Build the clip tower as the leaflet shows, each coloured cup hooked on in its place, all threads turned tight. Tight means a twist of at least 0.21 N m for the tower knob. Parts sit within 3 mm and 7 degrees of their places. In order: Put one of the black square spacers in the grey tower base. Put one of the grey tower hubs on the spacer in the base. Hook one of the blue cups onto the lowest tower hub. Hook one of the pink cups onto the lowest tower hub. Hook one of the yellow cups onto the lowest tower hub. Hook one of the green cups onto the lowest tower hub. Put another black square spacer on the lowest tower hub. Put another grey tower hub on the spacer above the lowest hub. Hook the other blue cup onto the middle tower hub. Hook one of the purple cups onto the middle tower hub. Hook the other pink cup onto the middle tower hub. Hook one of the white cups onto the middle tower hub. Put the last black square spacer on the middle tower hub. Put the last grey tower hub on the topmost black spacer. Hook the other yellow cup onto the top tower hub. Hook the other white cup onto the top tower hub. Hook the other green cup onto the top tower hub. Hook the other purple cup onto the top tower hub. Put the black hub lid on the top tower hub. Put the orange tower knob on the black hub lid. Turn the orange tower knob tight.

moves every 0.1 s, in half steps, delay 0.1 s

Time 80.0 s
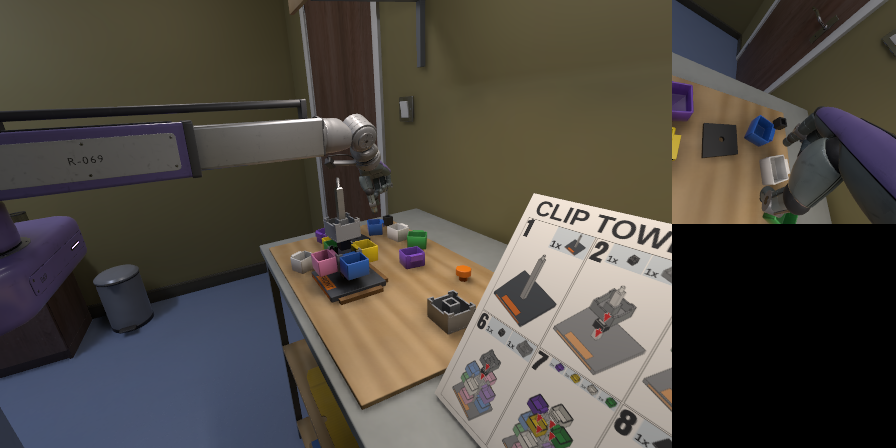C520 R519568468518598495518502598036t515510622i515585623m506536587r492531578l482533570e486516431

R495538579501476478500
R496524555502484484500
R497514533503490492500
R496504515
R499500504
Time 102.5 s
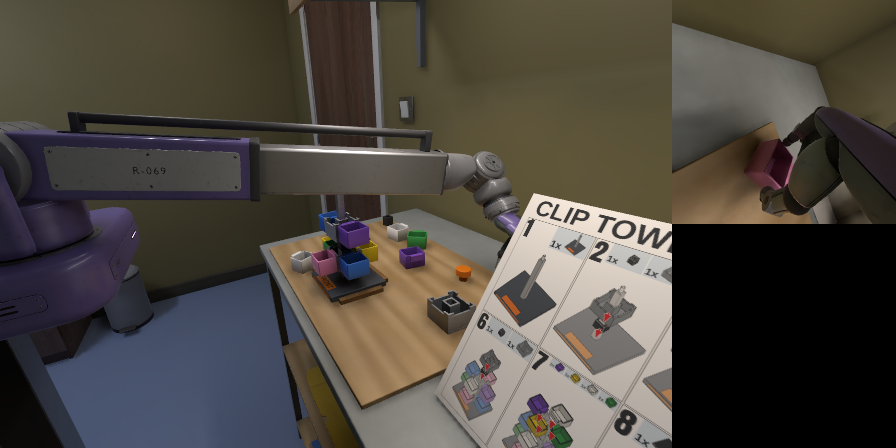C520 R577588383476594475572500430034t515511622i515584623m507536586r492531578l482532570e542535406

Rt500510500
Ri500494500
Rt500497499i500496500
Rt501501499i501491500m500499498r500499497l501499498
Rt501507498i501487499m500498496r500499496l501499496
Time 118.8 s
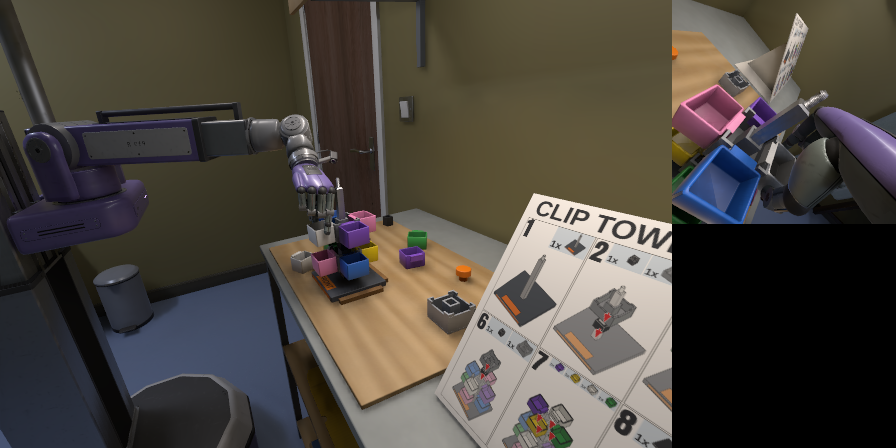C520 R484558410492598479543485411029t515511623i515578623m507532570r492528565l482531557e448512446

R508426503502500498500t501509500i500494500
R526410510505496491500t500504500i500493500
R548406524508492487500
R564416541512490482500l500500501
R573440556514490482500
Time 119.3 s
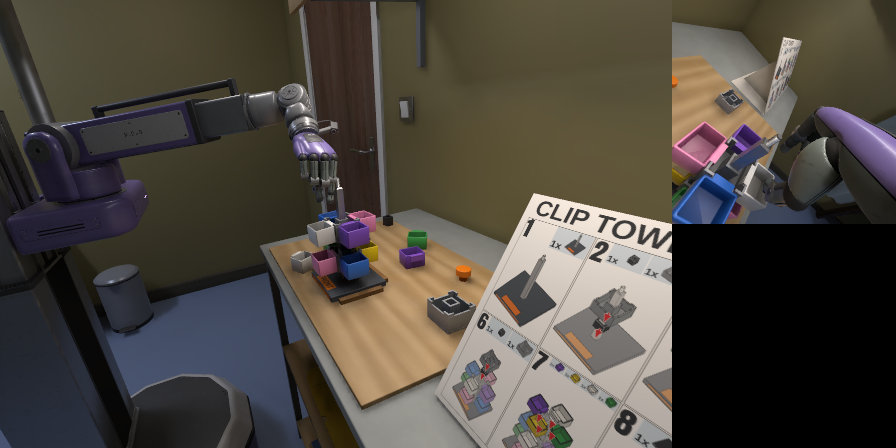C520 R489541412497598482544485411021t515518623i515573623m507536587r492531578l482533570e451497446

R574474578513492480500t500502500
R571504599515492480500t500505499
R560532613515494480500
R551550620517496479500
R541562619518500481500
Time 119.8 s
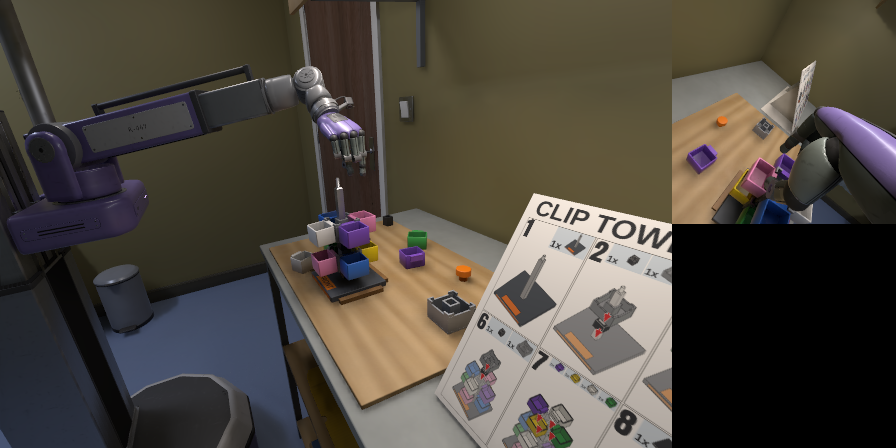C520 R507536432513599494548488413017t515522622i515572623m507536587r492531579l482532570e459493457

R535568618518500483500
R531574619516500484500
R529576617516500484500
R527578617516502484500
R526578613516502486500
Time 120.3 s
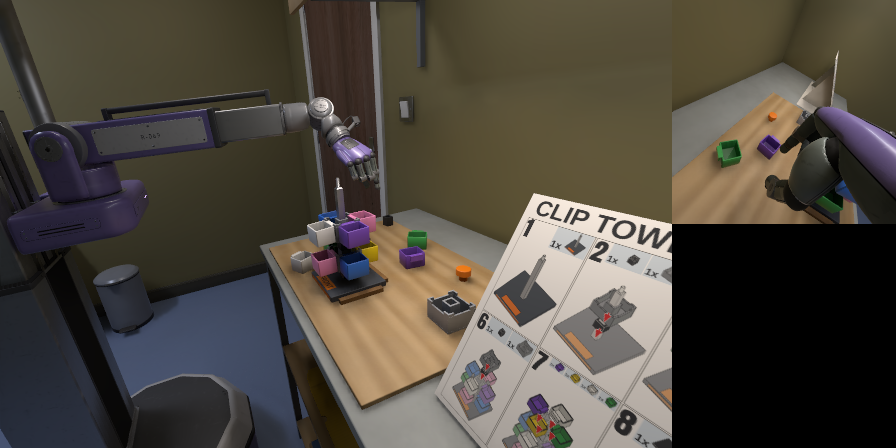C520 R517553462527596506546493412016t515523622i515572623m507536587r492531579l482532570e462507477

R526578613516502486500
R524578612516502486500
R520570598512502486500
R516558583510502488500
R512540557509500491500
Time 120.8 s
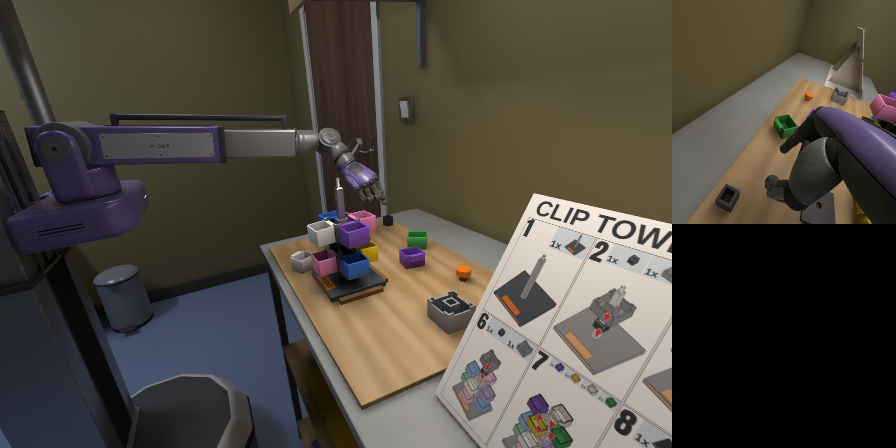C520 R523572489538591517544498410016t515523622i515572623m507536587r492531579l482532570e465525497

R507526535
R503510518504500497500
hold
R498498498
hold
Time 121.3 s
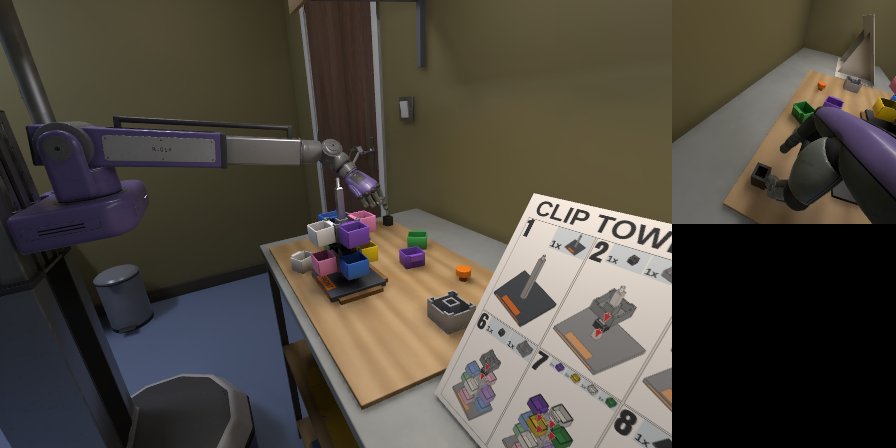C520 R526578498542588520543500410016t515523622i515572623m507536587r492531579l482532570e466531503

hold
hold
hold
R499498496
hold
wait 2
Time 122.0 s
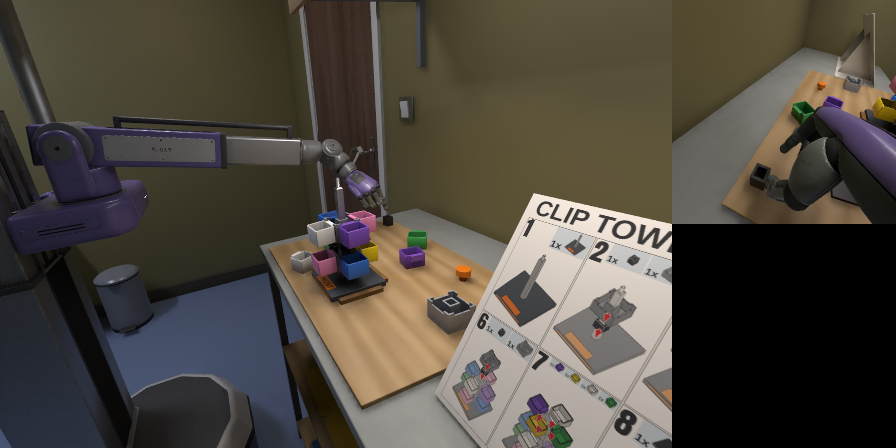C520 R526578498542588520543500410016t515523622i515572623m507536587r492531579l482532570e466531503

R509506505
R518518510500498500500
R524538513
R524552513
R517550508
R507538503i500495499
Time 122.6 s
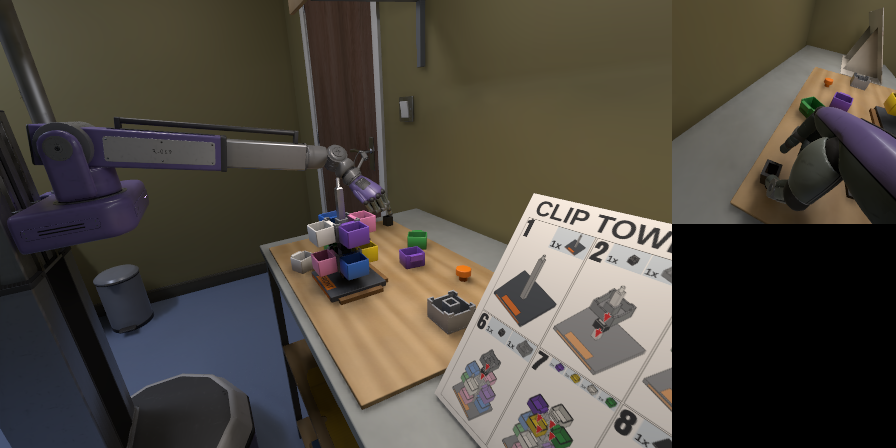C520 R530584500542588521544500410016t515523622i515572623m507536587r492531579l482532570e470537505

R500518498t500504500i500492499
Rt500508500i501490499
R498498498t500510500i501492499
Rt500501500i500502500
Rt500504498i500499499m500499498r500499498l501500499
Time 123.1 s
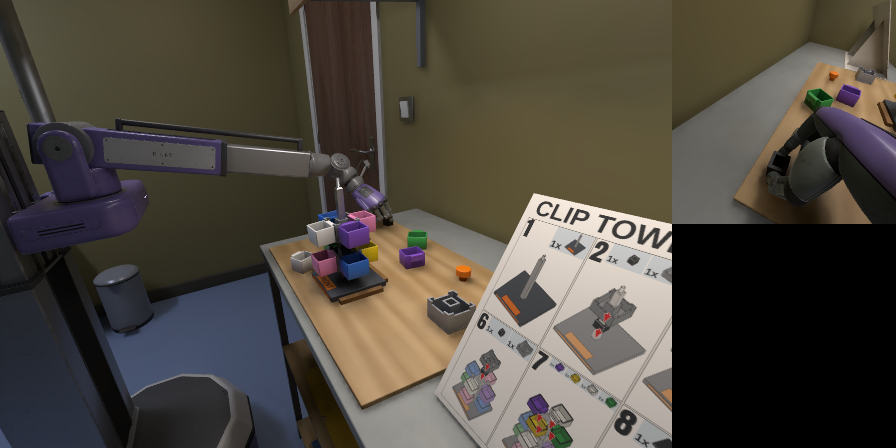C520 R531590501542588521544500410007t515528622i516564622m507536587r492531579l482532570e471541506

Rt501508497i501493499m500498496r500499496l501499496
Rt501509497i501490498m500498496
R500490498m500498496r500499496l502499496
R500478498t501509498i502489498m500498496r500499496l502499496
R495460491m500498496r500499496
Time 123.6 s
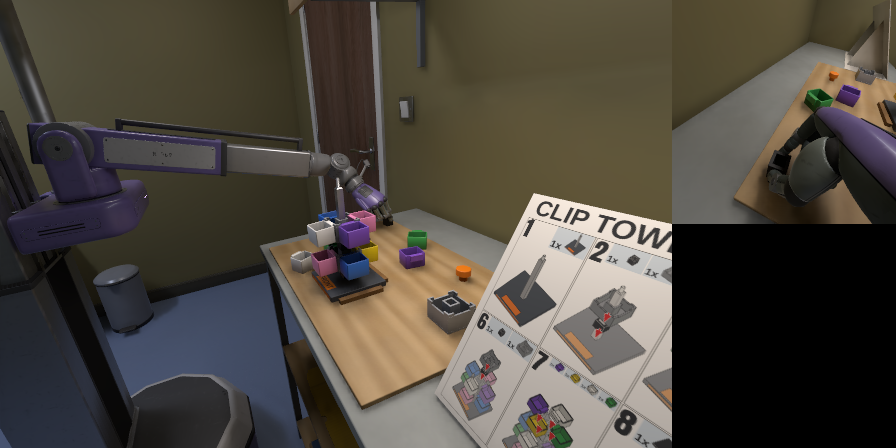C520 R531589501542588521544500410005t515530621i515564622m507535583r492531575l483531567e471541506

R488446475t501510497i501490498m500499496r500499496l501499496
R479430450500502500500t501513496i501488497m500499496r500499496l500499496
R467422424m500499496r500499496
R458414405m500499496r500499496l500500498
R455414397500502498500m500499496r500499496l500501498
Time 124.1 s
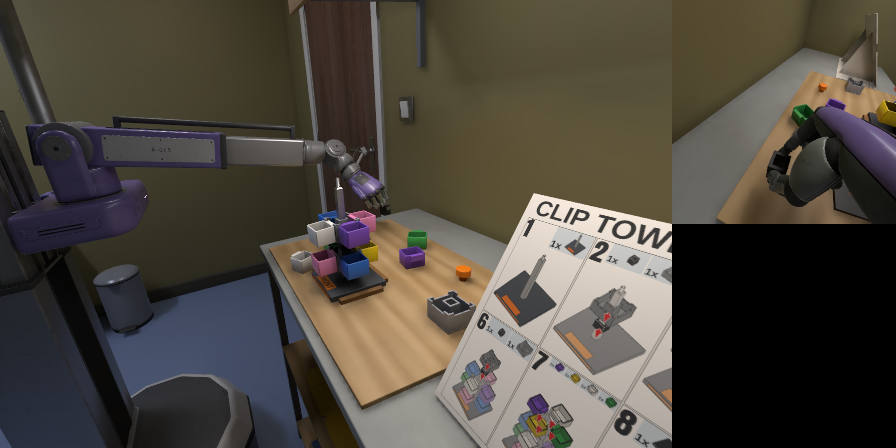C520 R527576493542588520543500410004t515529622i516563622m507532577r492529569l484530560e467529499

R455414395
R455416395500504500500m500500497r500500497l500501499
R455416393
R455416393
R455416393500502500500m500501498r500501498l501500500
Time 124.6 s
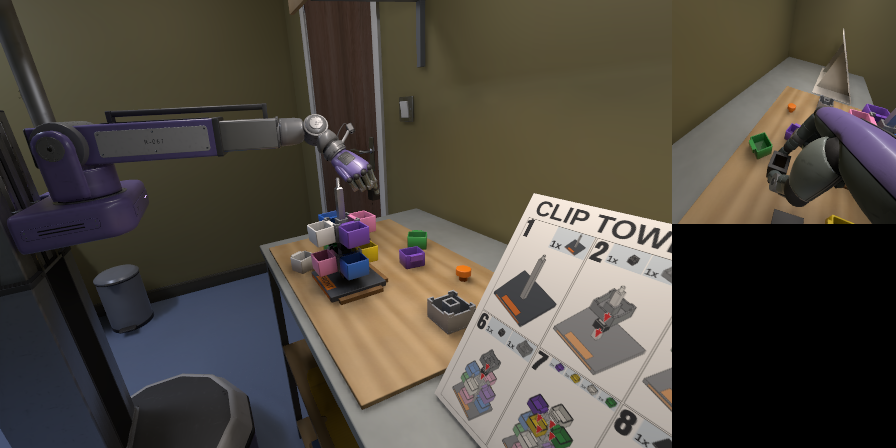C520 R517556468543588520542500409003t515529622i516563622m507532572r492528566l483531557e456512477

R455418393
R454420391500504498500
R454420389
R454424391
R452428390498502500500
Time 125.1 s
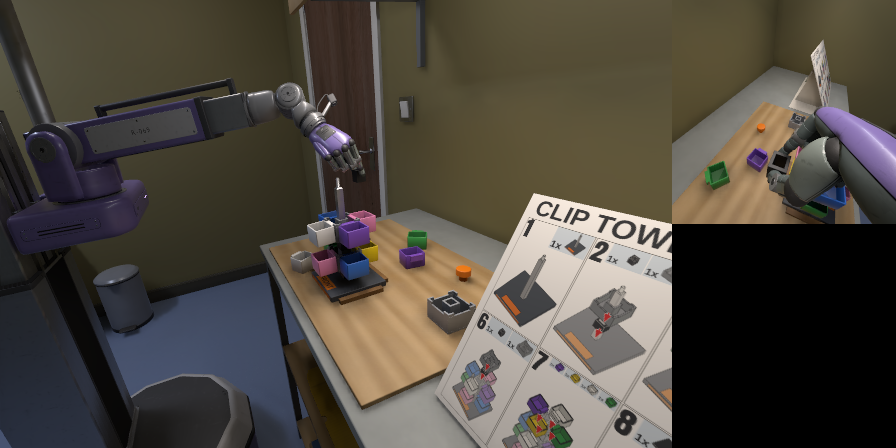C520 R506536442544588519540500408004t515529622i516563622m507533570r492529565l484531557e445496456

R455444395
R458464403
R467486426500502500500
R479502450
R488508473
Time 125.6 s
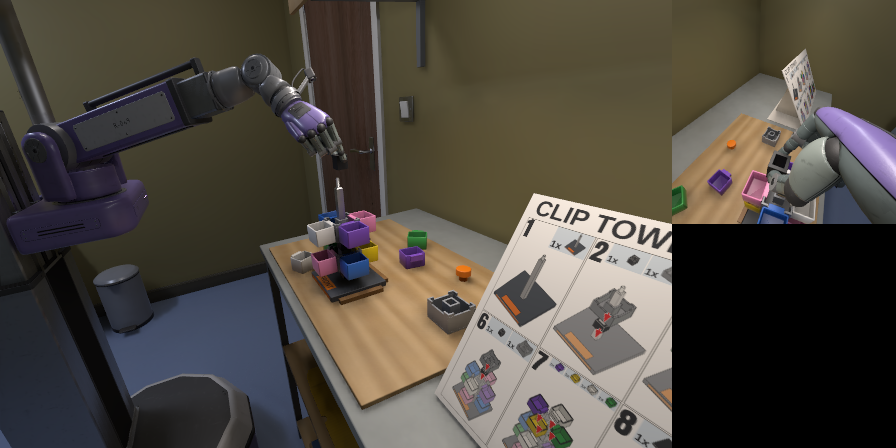C520 R497525420543588519540500408004t515529622i516563622m507533570r492529565l484531557e436487438

hold
hold
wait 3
R500500500
R500500502
hold
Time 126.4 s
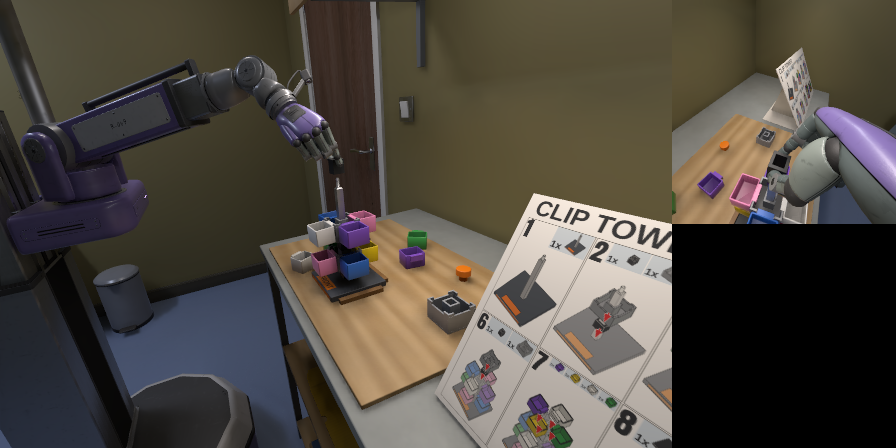C520 R495526415544588518539500408004t515529622i516563622m507533570r492529565l484531557e435488435

hold
hold
R498506500498502500500
R498512500498504500500
R498518500498504500500
R498518500
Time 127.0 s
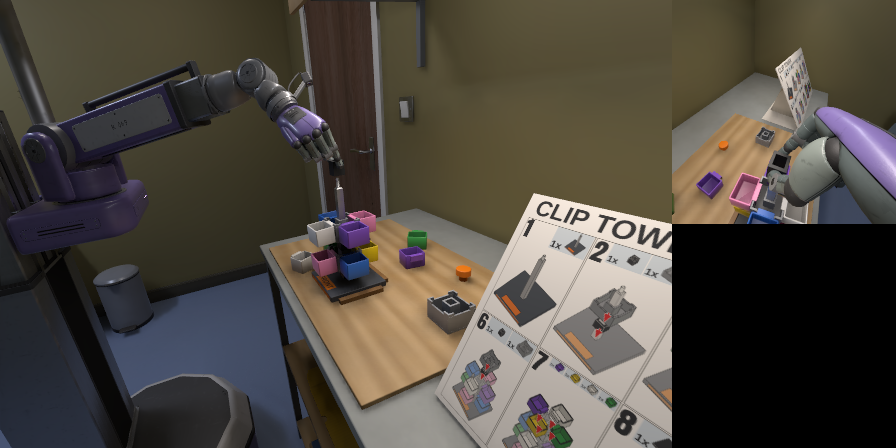C520 R495527415544588517538499407004t515529622i516563622m507533570r492529565l484531557e435489436

R498520498
R498522498
R498522498
R498522500
R500524500t503513497r499500498
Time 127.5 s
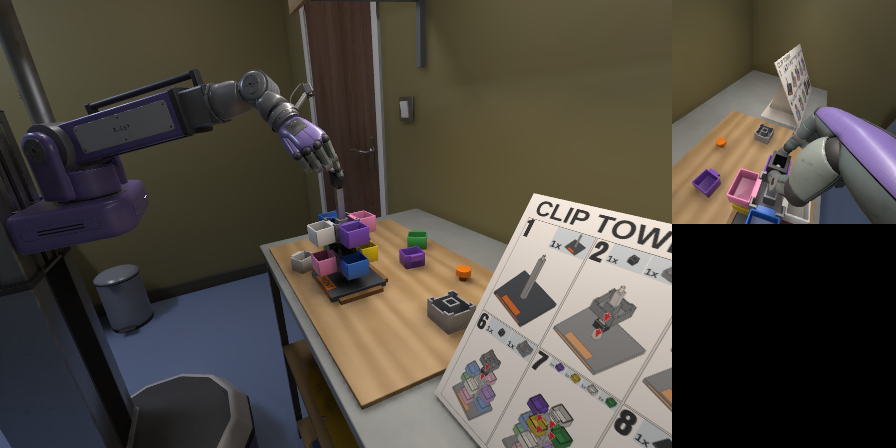C520 R494533415544588516537499407004t515529622i516563622m507533570r492529565l483531557e435494436

R500530500
R500546500
R498560500
R498564500
R498552498
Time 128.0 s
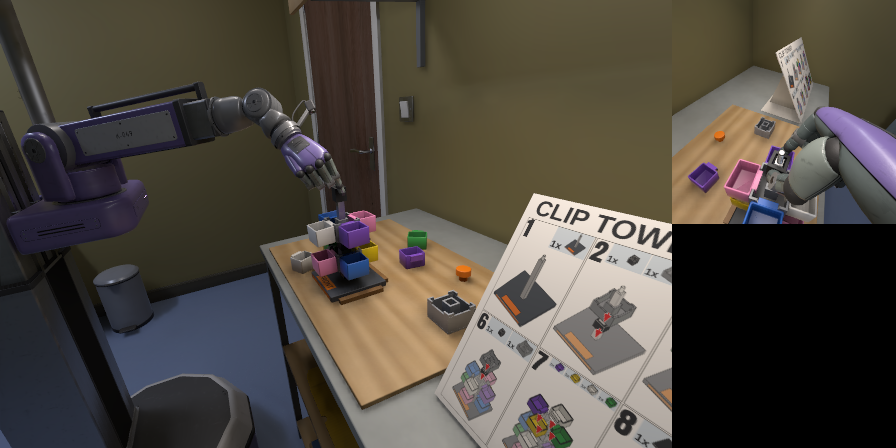C520 R495542415544588517537499407004t516530622i516563622m507533570r492529564l483531556e435502436

R500534498t500513496
R500520500
hold
hold
R498500498
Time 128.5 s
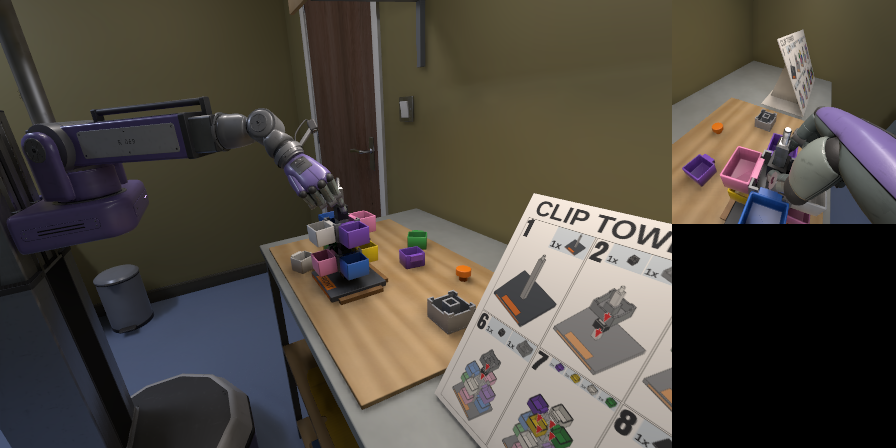C520 R495551415544588516537499407004t516530622i516564622m507533570r492529564l483531556e435508436

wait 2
Rt501511497i502489498
R500498500t500505498i500495499r500500499
Rt500499500i499500500r500500499l499500500
Ri500501500r499500500l499500500
Ri500501500r499500500l501500500
R498496500t500499500i500501500r500501500l501500500
R498484500i500502500r501500500
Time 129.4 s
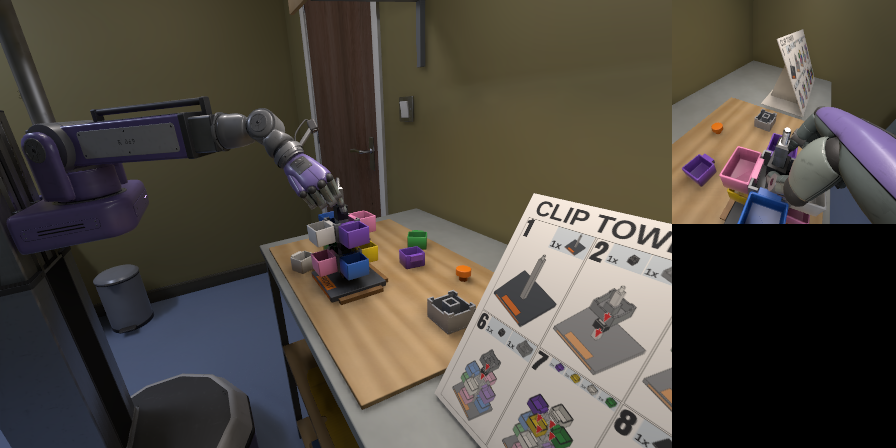C520 R494551415544588516537499407006t516527622i515565623m507533570r491528565l482531556e435508436

R500466500t500494500i500507500m500500503r500500502l500500502
R509442495500504502500t500491499i500511500m500502506r500501507l500500505
R519426489501506504500t500489500i500513500m500502508r499501506l500501510
R538436483501510504500t500489500i500513500m499502511l500500506
R553460476501512504500t500489500i500513499r499502507l499501505
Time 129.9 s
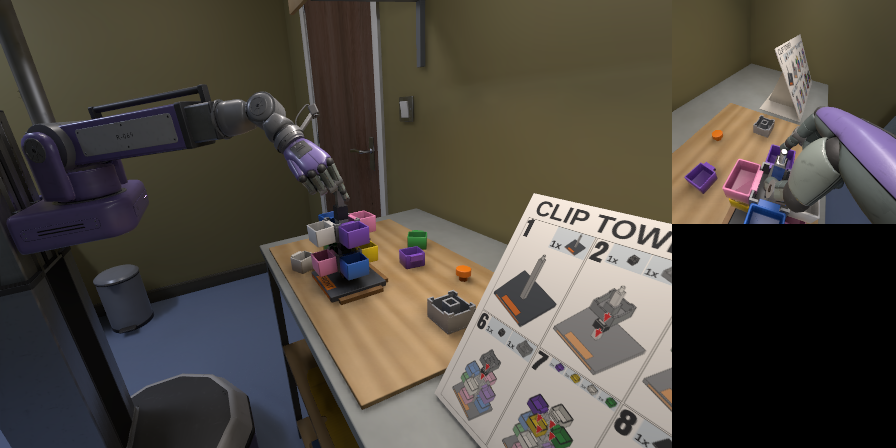C520 R496541414543589516535500406021t516519622i515576623m507534576r492529570l483531561e437500436

R573500459500512502500t500490500i500510499m500501503r500501504l499502504
R583532444500508502500m500501503r500501503l500502504
R580562426500502500500i499502500m500501503r500501502l500501505
R573578419m500501504l500500501
R566590410499496496500l500500501
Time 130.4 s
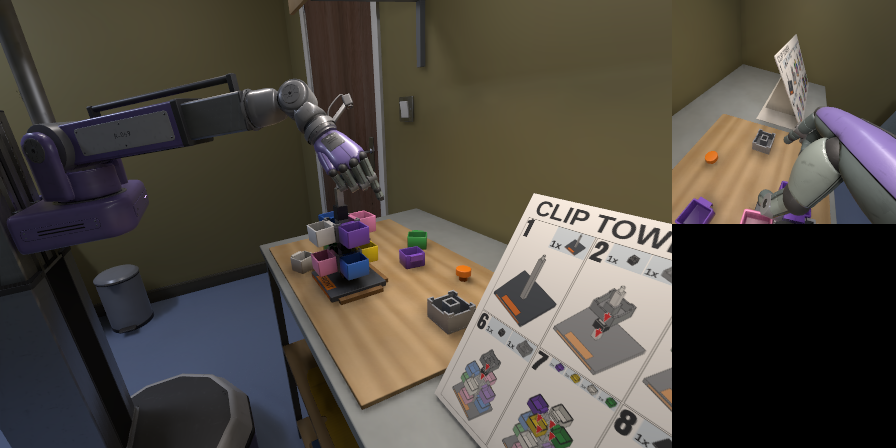C520 R513542404542590513528501404041t515506622i515589622m506536585r491531577l482533568e456500428

R560594409499494496500l500500501
R556596407499492496500l501500502
R552592410499494496500
R545584419499494496500
R537572432499494496500l500500501
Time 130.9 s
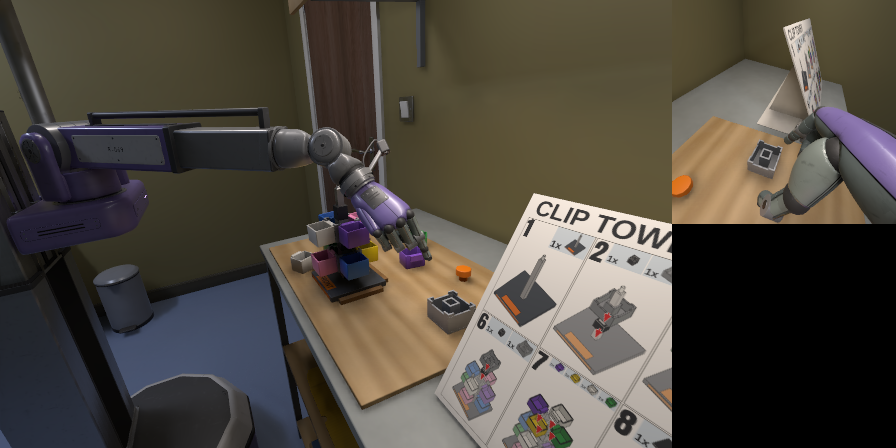C520 R528564382543589516533501406042t516505622i515589622m506536587r491532578l482532570e470519408

R525552450
R516532467500498498500
R506514485
hold
hold
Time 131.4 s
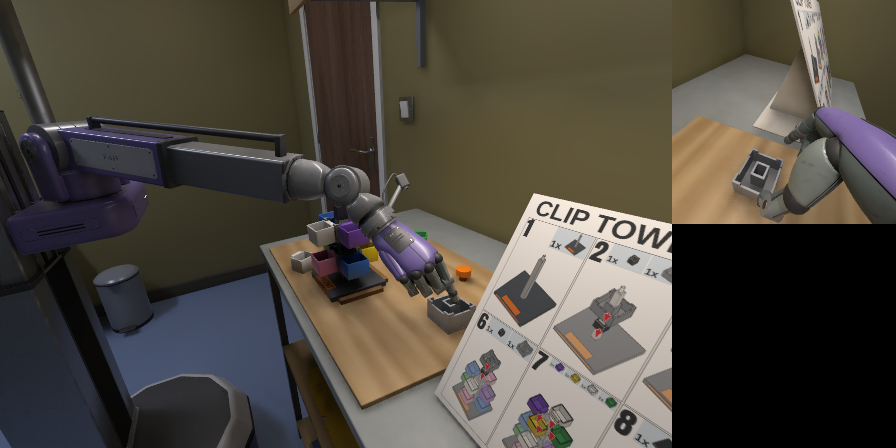C520 R534576371543588517536501407042t516506622i515589622m506536587r491532578l482532570e476530397

hold
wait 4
R509504505
R520516509500498500500
R528538514
R526552512498498498500
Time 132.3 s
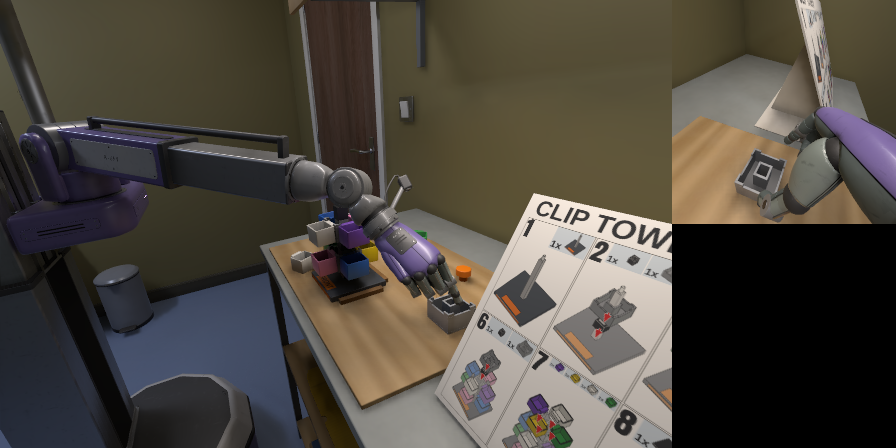C520 R535577371544588517536500407042t516505622i515589622m506536587r491532578l482532570e478531397

R517552508
R507536503i500498501
R500518502t499504500i500495501
Rt499508500i500492501
Rt500510500i500490501
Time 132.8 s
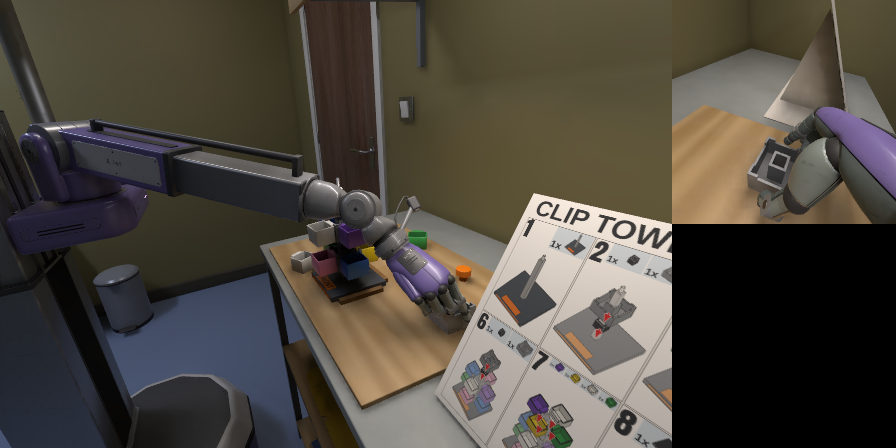C520 R540587373544588517537499407042t516506622i515588622m506536587r491532578l482532570e482540399

Rt500508500i500496500
Rt500498500i501500500
Rt501503499i501494500m500499498r500499497l501500498
Rt501509499i501487500m500498496r500499496l502499496
R498490500t501512499i501487500m500498496r500499496
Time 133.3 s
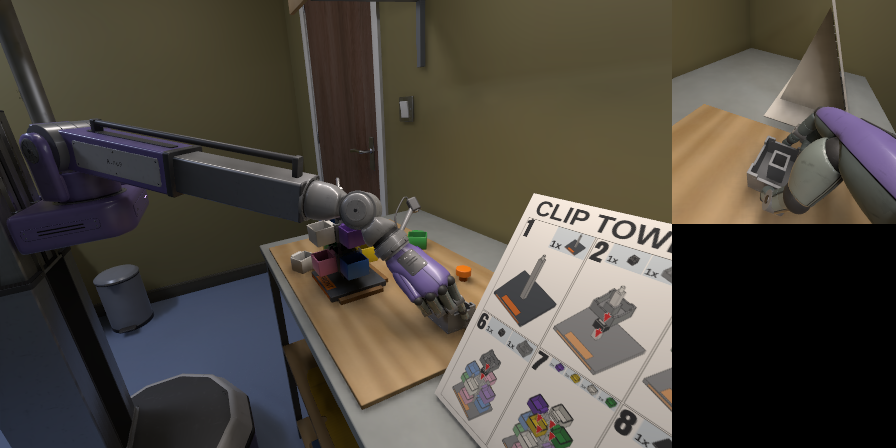C520 R540588373544588517537499407033t515511622i516582623m506536587r491532578l482532570e482540399

R498476500t501516498i501485499m500498496r500499496l502499496
R491454507t501517498m500498496r500499496l501499496
R476432519m500498496r500499496l501499496
R458410534500496500500m500499496r500499496l501499496
R442396549500494500500t501516497m500499496r500499496l501500497
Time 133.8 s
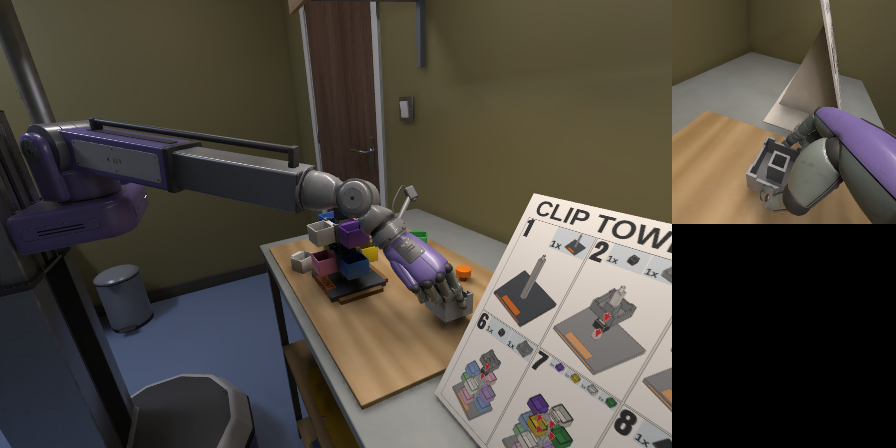C520 R538581375544588517537499407030t515511622i516579623m507533580r492530572l483530563e480534400

R431390558500494500500m500499496r500499496l501500497
R426390565500494500500i501485499m500499496r500499496
R424392565500494500500
R424392565500494500500t501514498i501484499m500500497r500500496l500501499
R426392565500494500500
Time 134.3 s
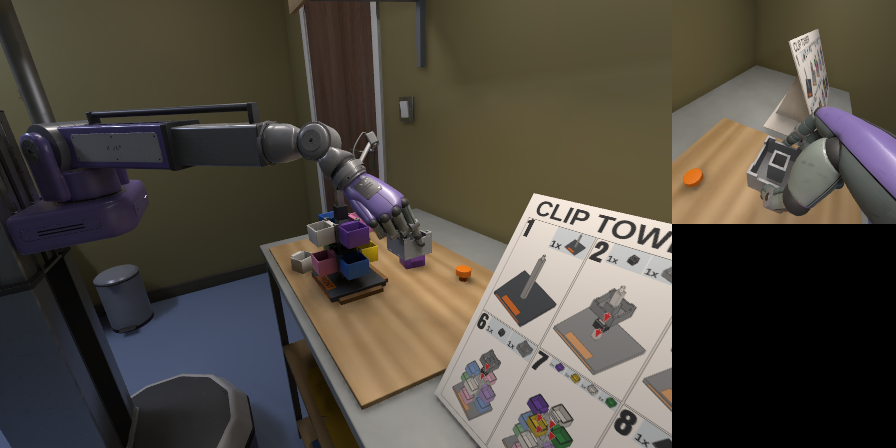C520 R523555388543588518541499409028t515512622i515580623m507531574r492528568l484530558e463512411

R427392567502494500500
R427394567502494500500m500501498r500500497
R427400569
R433418568500496502500
R438446563
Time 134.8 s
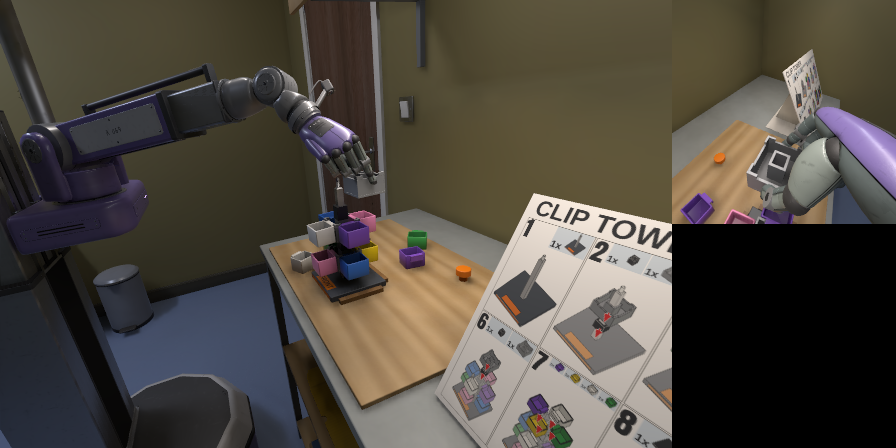C520 R505530404543588520545499410029t515512622i515580623m507532571r492529565l483531557e444492424

R449474552
R463498536
R479506521
hold
hold
